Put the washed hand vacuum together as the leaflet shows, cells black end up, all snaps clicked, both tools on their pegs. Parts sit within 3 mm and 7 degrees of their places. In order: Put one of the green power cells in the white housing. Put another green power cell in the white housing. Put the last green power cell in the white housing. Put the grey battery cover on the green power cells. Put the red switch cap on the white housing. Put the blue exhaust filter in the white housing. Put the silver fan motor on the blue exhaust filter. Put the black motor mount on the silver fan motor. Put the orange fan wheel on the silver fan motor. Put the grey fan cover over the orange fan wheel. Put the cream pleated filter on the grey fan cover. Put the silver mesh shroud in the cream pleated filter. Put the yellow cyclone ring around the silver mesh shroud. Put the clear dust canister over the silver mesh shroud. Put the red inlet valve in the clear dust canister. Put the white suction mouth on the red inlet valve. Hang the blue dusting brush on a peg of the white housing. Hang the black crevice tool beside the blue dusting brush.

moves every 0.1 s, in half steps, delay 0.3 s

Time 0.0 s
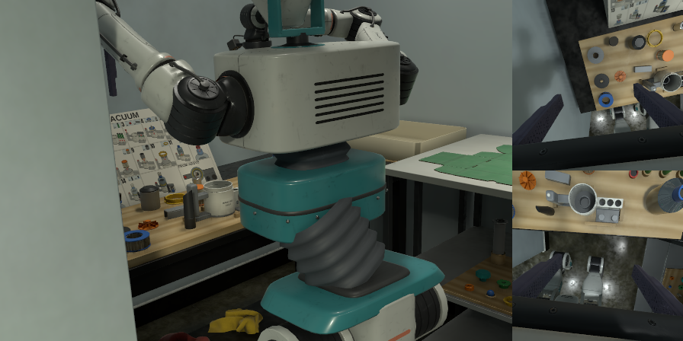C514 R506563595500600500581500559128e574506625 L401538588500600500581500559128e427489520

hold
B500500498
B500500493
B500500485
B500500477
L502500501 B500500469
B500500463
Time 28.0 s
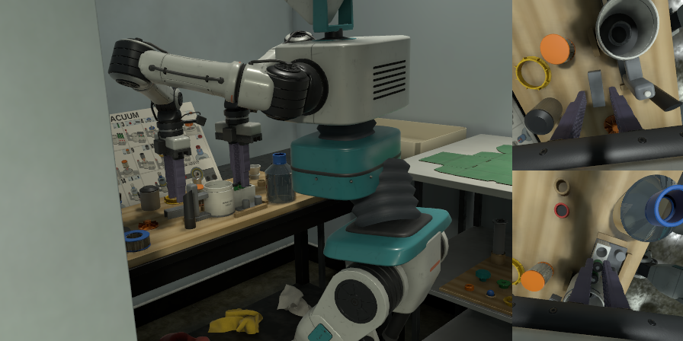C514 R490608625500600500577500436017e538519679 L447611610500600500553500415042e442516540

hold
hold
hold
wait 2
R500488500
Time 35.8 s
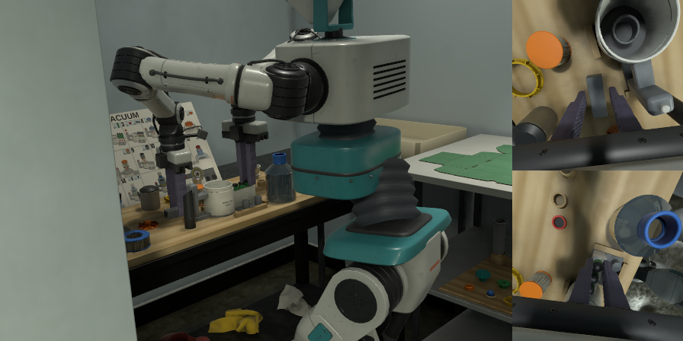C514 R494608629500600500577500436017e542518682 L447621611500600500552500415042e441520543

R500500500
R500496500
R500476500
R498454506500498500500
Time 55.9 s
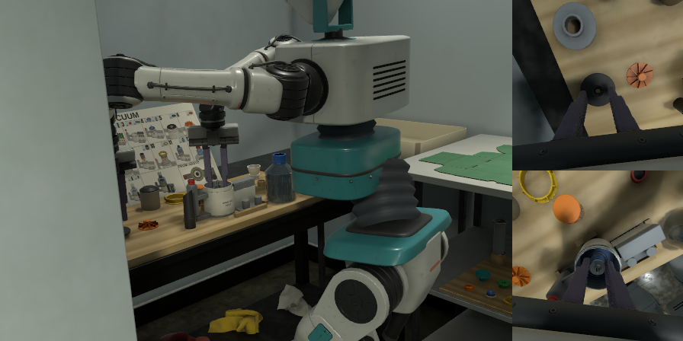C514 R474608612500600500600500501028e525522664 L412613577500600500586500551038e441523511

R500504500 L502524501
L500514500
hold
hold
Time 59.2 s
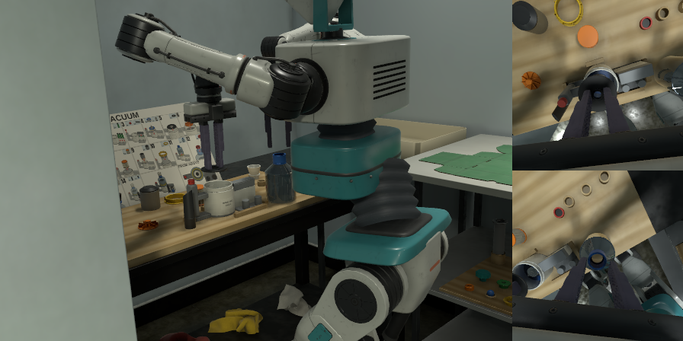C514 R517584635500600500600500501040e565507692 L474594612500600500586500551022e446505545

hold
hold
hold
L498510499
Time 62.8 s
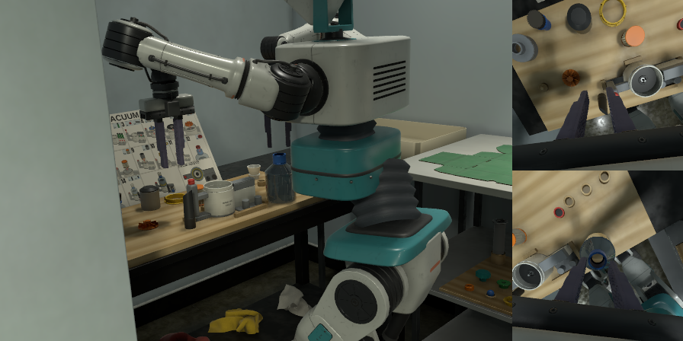C514 R517584634500600500600500501040e565508692 L443588598501600500586499551032e443508523

L456576478e492532497
L471564488e495522503
L488552496
L497534500
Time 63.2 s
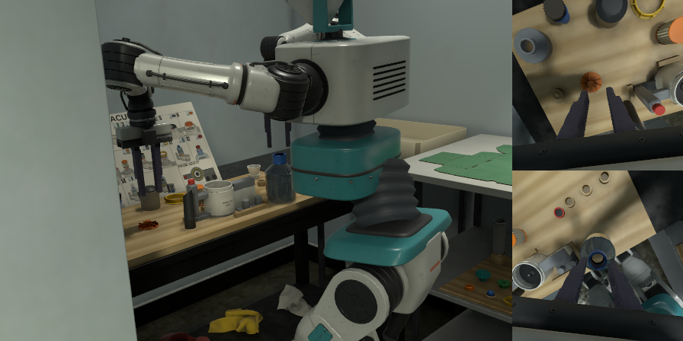C514 R517584635500600500600500501040e565507692 L431605592501600500586500551032e441517521

L500514500
hold
hold
hold
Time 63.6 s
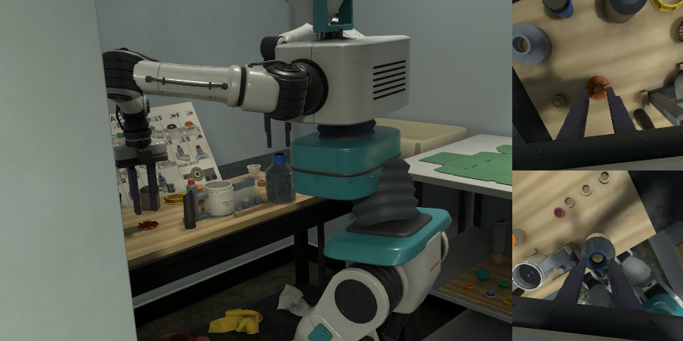C514 R517584635500600500600500501040e565507692 L429613591500600500586500551032e440520521

L500516500
L502532501
L501534498
L500526500
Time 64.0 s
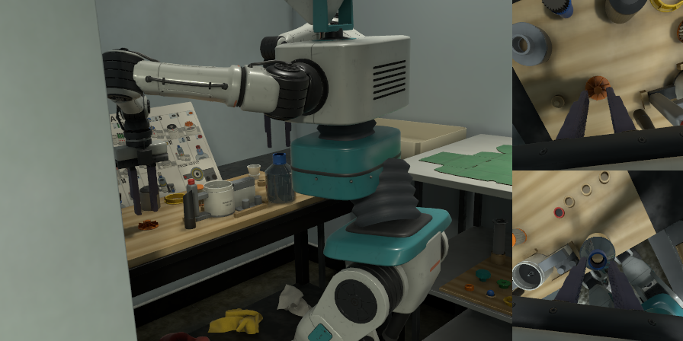C514 R517584635500600500600500501040e565507692 L429614592500600500586500551032e440521522

L500516500
hold
hold
hold
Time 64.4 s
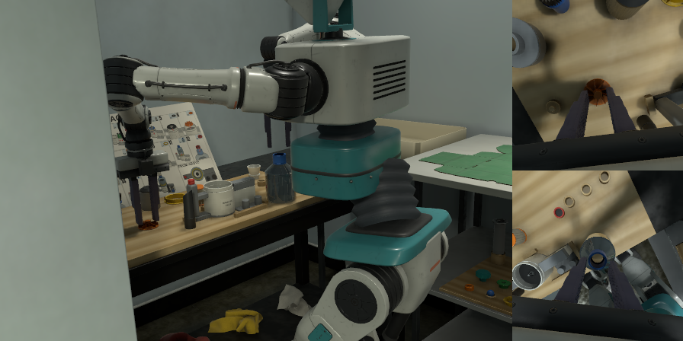C514 R517584635500600500600500501040e565507692 L429620591500600500586500551032e439524523

L500500500500500500468
hold
hold
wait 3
L502486501
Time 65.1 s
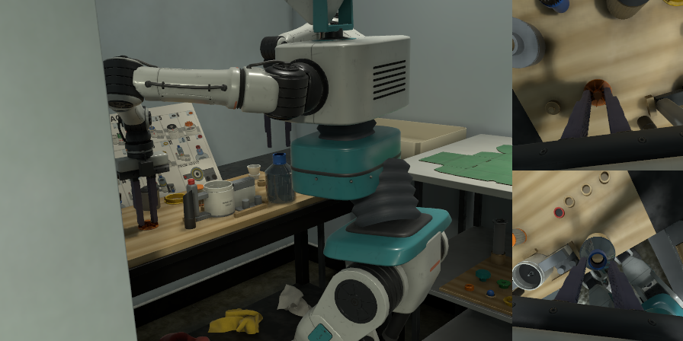C514 R517584635500600500600500501040e565507692 L429620591500600500586500551015e439524523

L504462501
L513436505e506464492
L526416513
L535404517
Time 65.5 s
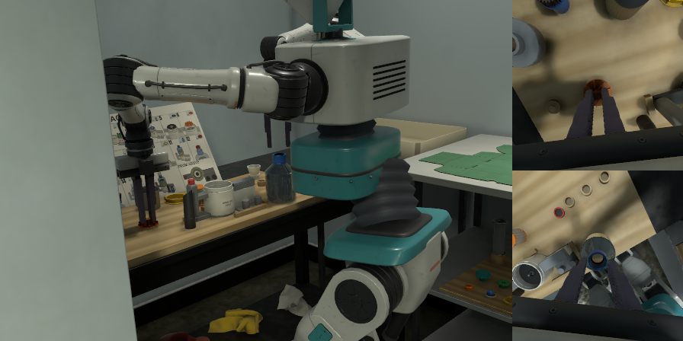C514 R517584635500600500600500501040e565507692 L430618592500600500586500551015e439523522

L541400519
L548408523
L559420526e512456520
L573444534e513458533
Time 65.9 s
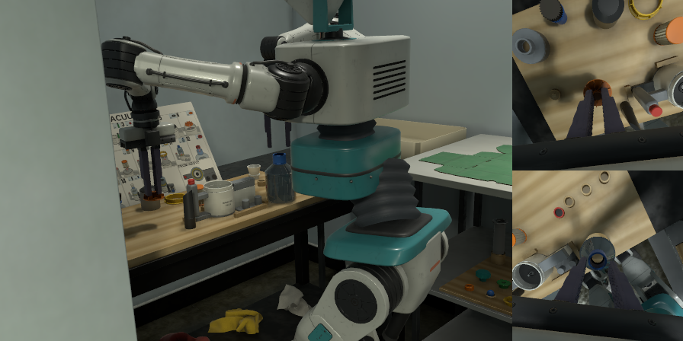C514 R517584635500600500600500501040e565507692 L437596595499600500586500551015e441513521

L589474542e510470549
L597496545e508480557
L600504545e511484564
L589520539e510494561
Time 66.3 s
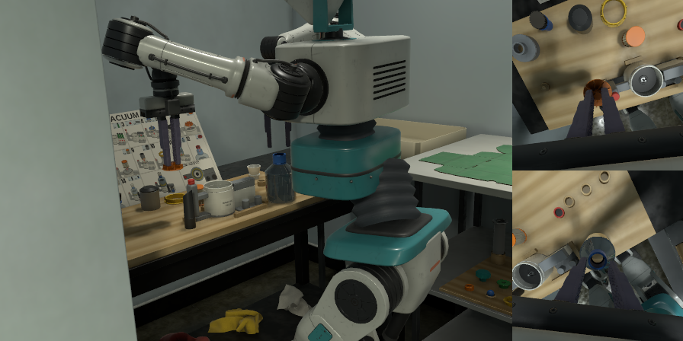C514 R517584634500600500600500501040e565507692 L453583602499600500586501551015e444504529

L565546530e505510552
L540558521e501520541
L521552512e497520526
L512536504
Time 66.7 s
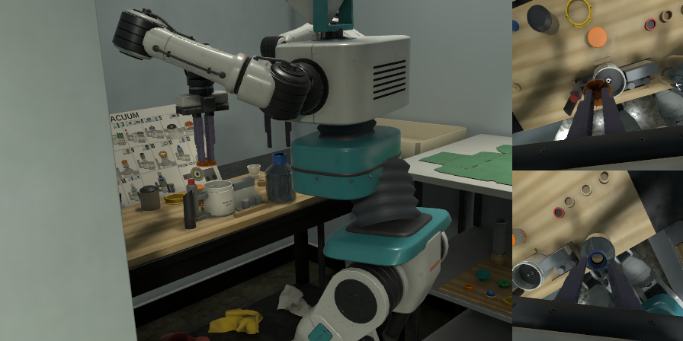C514 R517584635500600500600500501040e565507692 L471588610499600499586501551015e446503542

hold
L500502500
hold
hold
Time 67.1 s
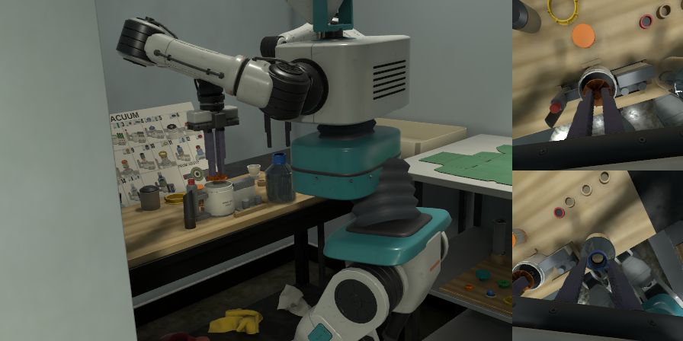C514 R517584635500600500600500501040e565507692 L475596612500600500586500551015e446506546

hold
L500518500
L500534500
L499534502
L499524502
L500518500
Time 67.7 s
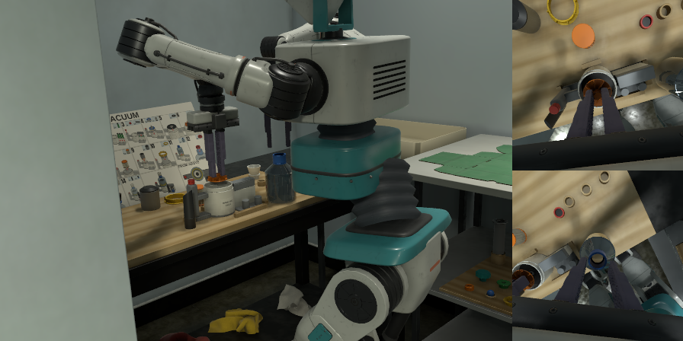C514 R517584634500600500600500501040e565507692 L474599612500600500586500551015e446508547

L501518498
L500512500
L500504500
hold
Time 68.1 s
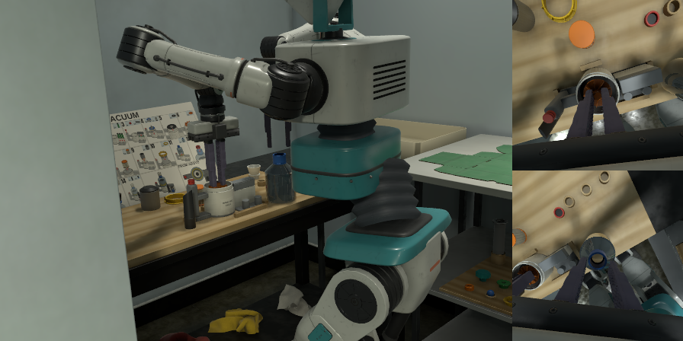C514 R517584635500600500600500501040e565507692 L474604612500600500586500551015e445511548

hold
L500510500
L500518500
L498522499
L498526499
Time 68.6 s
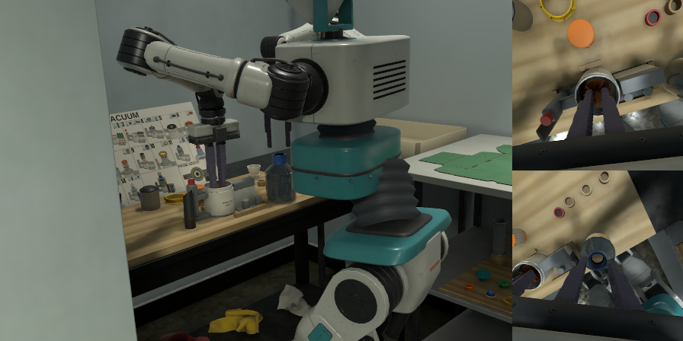C514 R517584634500600500600500501040e565507692 L474605612500600500586500551015e445511548

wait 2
L500518497
L500510497e502498501
L501504498
L500502500
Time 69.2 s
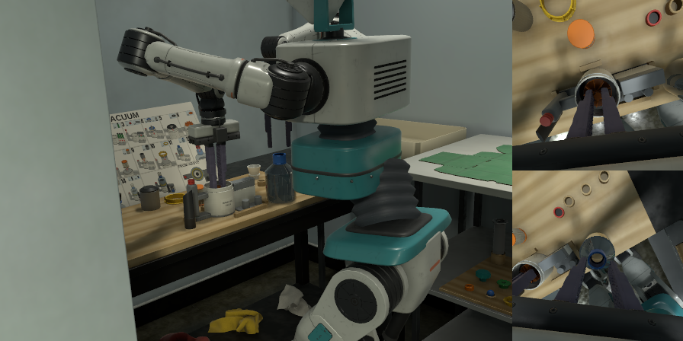C514 R517584634500600500600500501040e565507692 L474605612499600500586500551015e445511548

L500500500
hold
hold
L500500500500500500525
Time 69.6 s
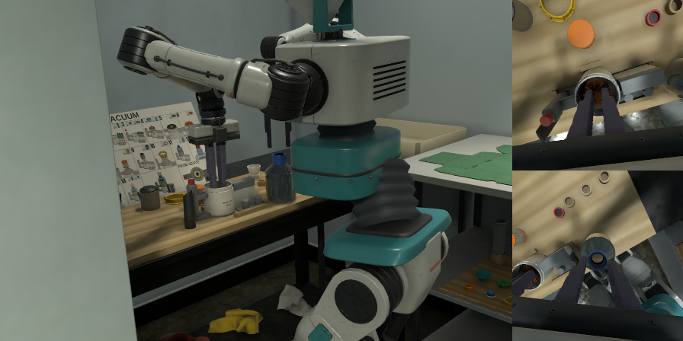C514 R517584635500600500600500501040e565508692 L474605612500600500586500551015e445510548

hold
hold
hold
hold
hold
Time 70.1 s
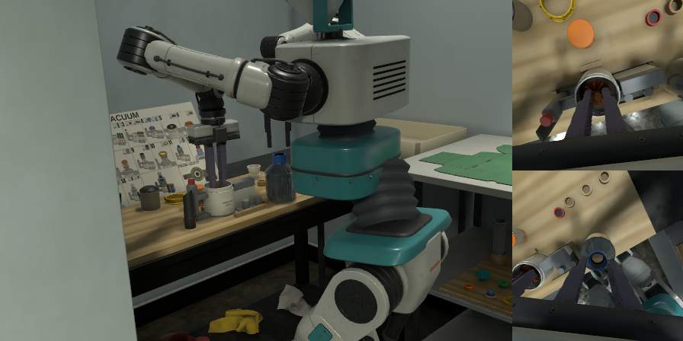C514 R517584635500600500600500501040e565507692 L474605612500600500586500551039e445510548

L498488499
L498466499
L487446497
L464434494
L436442491
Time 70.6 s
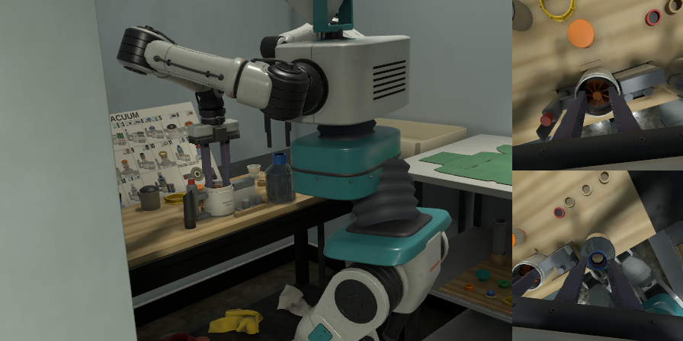C514 R517584635500600500600500501040e565507692 L474603612500600500586500551040e445509547

L416468488e493496457
L404494483e491508463
L401508484e489518469
L400514485e490522477
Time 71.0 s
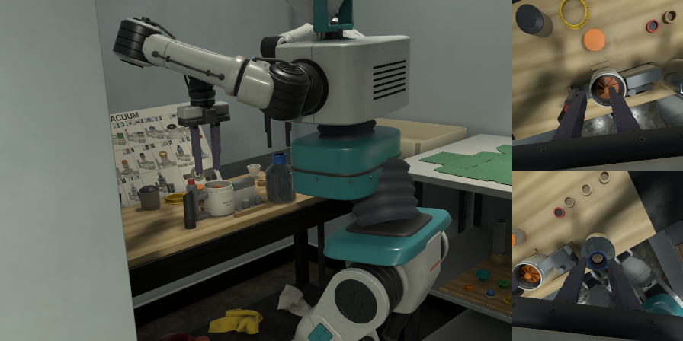C514 R517584634500600500600500501040e565508692 L464591611500600501586500551040e444506539

L398516484e492520484
L398516484
L400516485
L400516485
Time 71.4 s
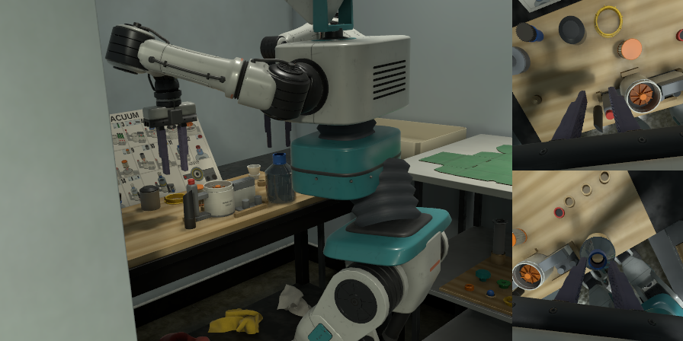C514 R517584635500600500600500501040e565507692 L445592608501600500586499551040e443509534

L400516485
L400516485
L400516485e499520524
L409520487
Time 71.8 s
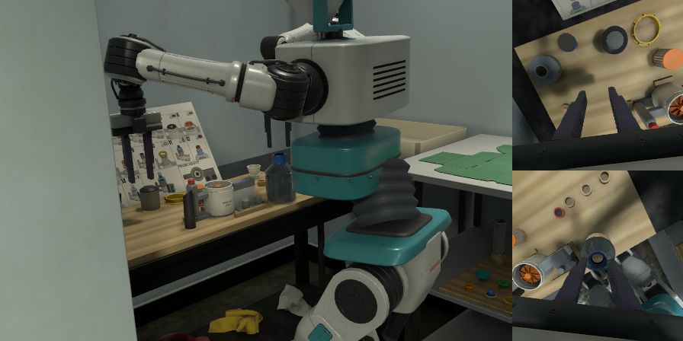C514 R517584635500600500600500501040e565507692 L420596604501600500586499551040e441516533

L422526490
L442534493
L467536497
L484528500
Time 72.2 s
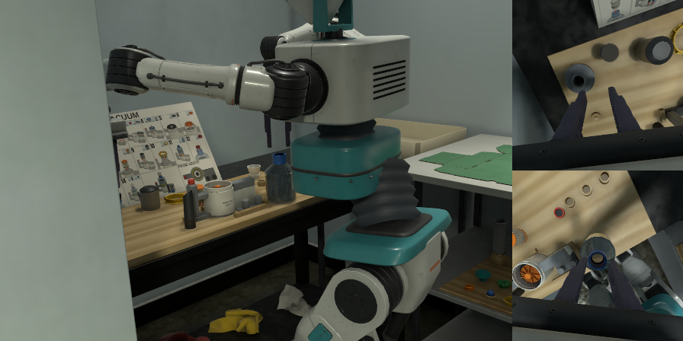C514 R517584635500600500600500501040e565507692 L399600600501600500586499551040e440522540

hold
hold
hold
hold
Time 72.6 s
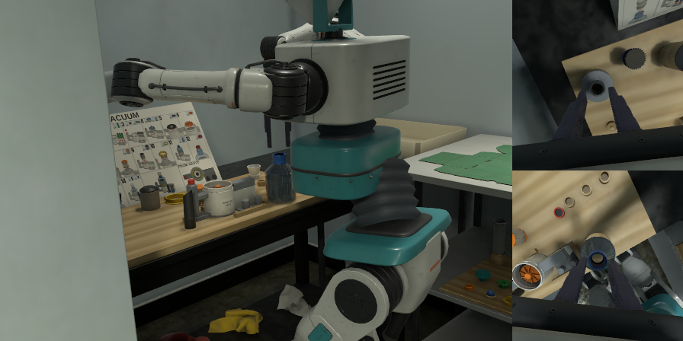C514 R517584635500600500600500501040e565507692 L393607599500600500586500551040e441527543

L500500500500500500506
hold
hold
hold
hold
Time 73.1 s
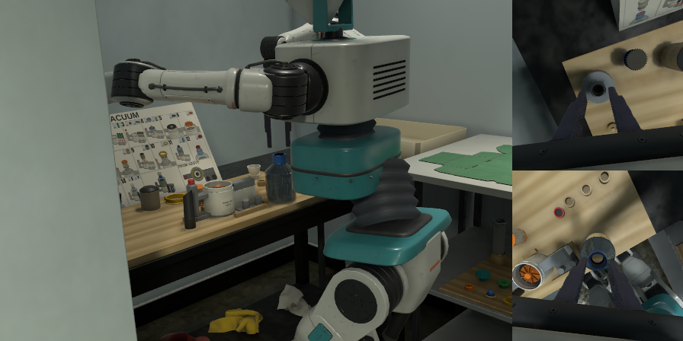C514 R517584635500600500600500501040e565507692 L393606600500600500586500551040e441527543

hold
L502512501
L502530501
L500540503
L500538500
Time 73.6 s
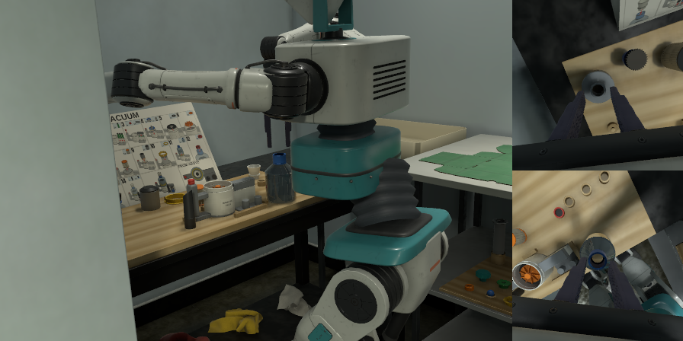C514 R517584635500600500600500501040e565507692 L393607600500600500586500551046e441527543

L500526500
hold
hold
hold
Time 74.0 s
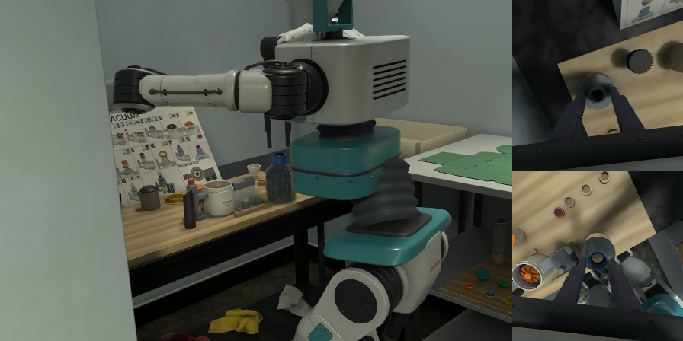C514 R517584635500600500600500501040e565507692 L393615600500600500586500551046e441531544

L498500499500500500460
L498500499500500500460
L500500500500500500460
L502500501500500500460
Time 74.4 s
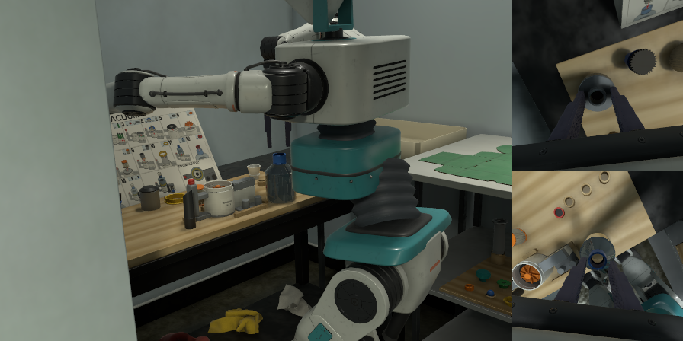C514 R517584635500600500600500501040e565507692 L393615600500600500586500551046e441531544

L500500500500500500490
L500500500500500500490
L502486501500500500490
L504462501e501472493
L516434502e500454484
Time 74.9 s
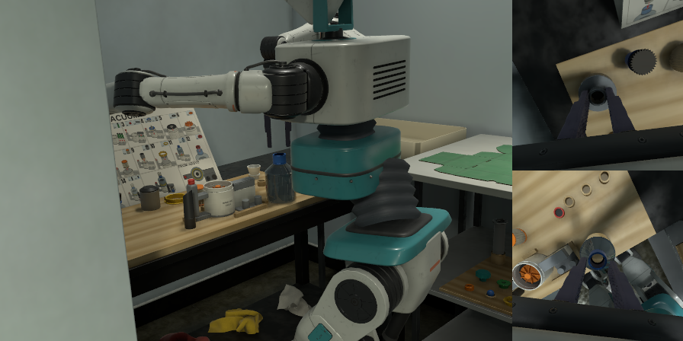C514 R517584635500600500600500501040e565507692 L393615600500600500586500551030e441531544

L535416504e501444473
L555412507
L571422510
L584438512
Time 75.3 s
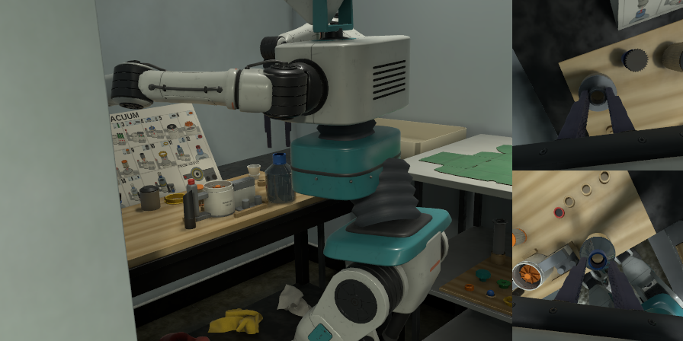C514 R517584635500600500600500501040e565507692 L394607600500600500586500551030e440526542

L597452515
L605462516
L609466517e510466490
L609466517e511464499
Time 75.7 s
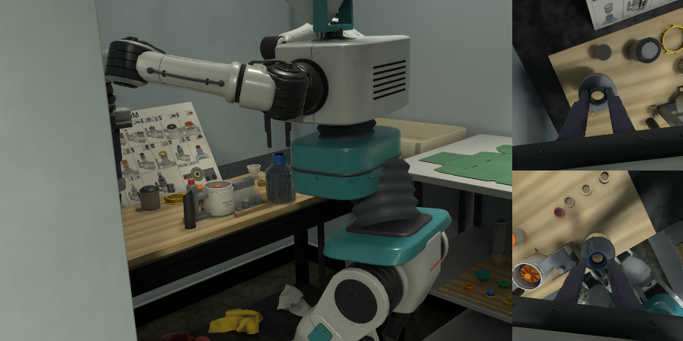C514 R517584635500600500600500501040e565507692 L412589603499600500586501551030e442513533

L608466518e511470506
L608474518e511472511
L610486518e512476520
L612496519e512478527
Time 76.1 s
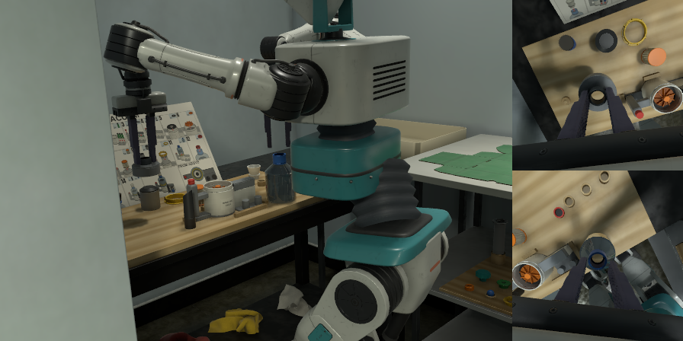C514 R517584635500600500600500501040e565507692 L435581606499600500586501551030e444505532

L613502517e513480535
L597518515e510488536
L573544511
L548558507
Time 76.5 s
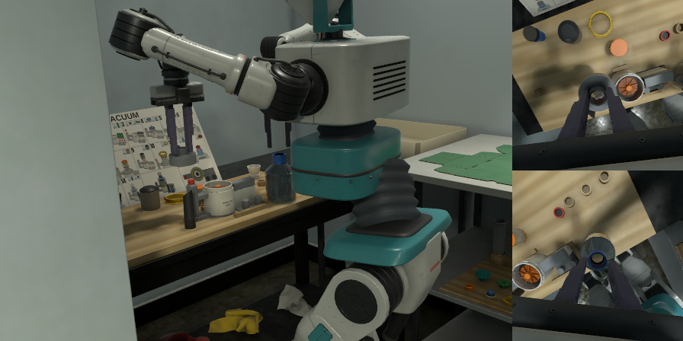C514 R517584635500600500600500501040e565507692 L459579610499600500586501551030e447500538

L525554504
L512536501
L504514501
hold
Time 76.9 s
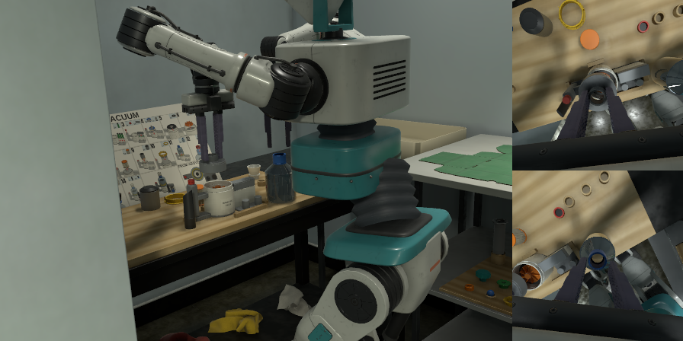C514 R517584635500600500600500501040e565507692 L474588612500600500586500551030e447502545

hold
L500512500
L500524500
L500524500
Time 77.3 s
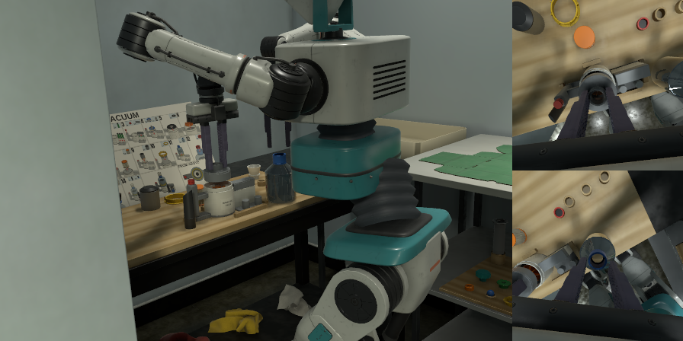C514 R517584635500600500600500501040e565507692 L474591612500600500586500551030e447503545

L500518500
L500522500
L500528500e499506507
L500526500
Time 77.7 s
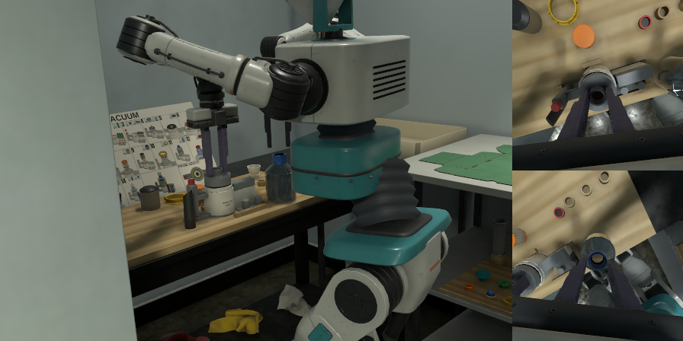C514 R517584635500600500600500501040e565507692 L474595612500600500586500551030e446506546

L500520500
hold
hold
L500502500500500500530
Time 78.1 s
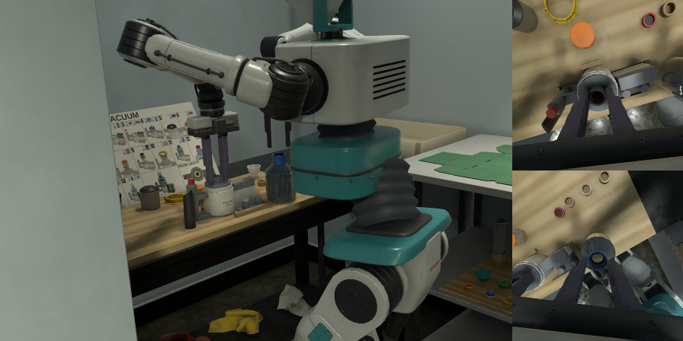C514 R517584635500600500600500501040e565507692 L474601612500600500586500551030e446507548

hold
hold
hold
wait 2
L499498502
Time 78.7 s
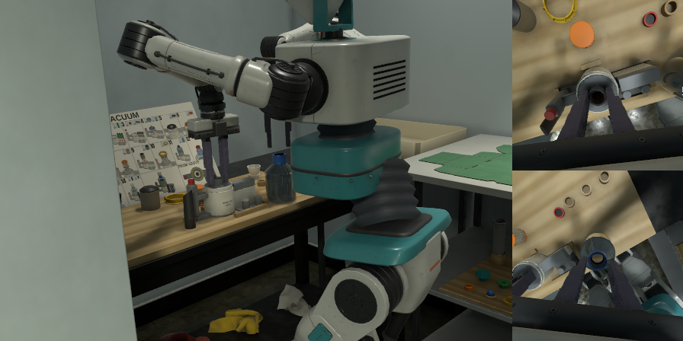C514 R517584635500600500600500501040e565507692 L474601612500600500586500551041e446508548

L496484505
L490468513
L474468533
L457480555
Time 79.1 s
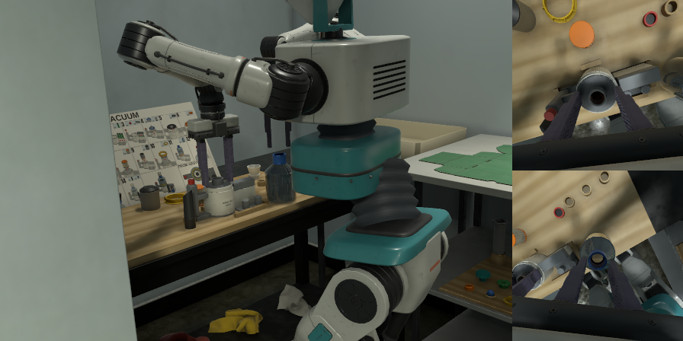C514 R517584635500600500600500501040e565507692 L474601612500600500586500551060e446507548

L450496565e509514540
L450508567e511520547
L454520558e510526543
L464530546e507528536
